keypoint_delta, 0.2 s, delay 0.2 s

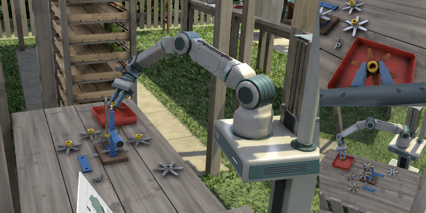R -210 711 1778, -45 71 -54, -77 0 64, 26. Camera 791, 0 38 93, 100 -1 0

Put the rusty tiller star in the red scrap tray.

R497538498493499505507499493
